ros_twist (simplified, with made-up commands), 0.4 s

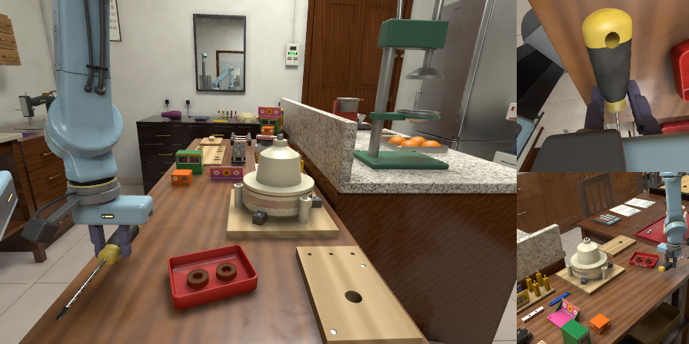R 329 -130 55, -1 0 -100, 86 -51 -1, 28. Base. Camera 323 -576 312, 53 79 -31, 84 -55 2

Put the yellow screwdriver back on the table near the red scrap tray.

twist: {linear: {x: -0.001, y: -0.002, z: -0.074}, angular: {x: 0.00, y: 0.00, z: 0.00}}
gripper: {position: 0.000}
cmd_vel: {linear: {x: 0.000, y: 0.000}, angular: {z: 0.000}}
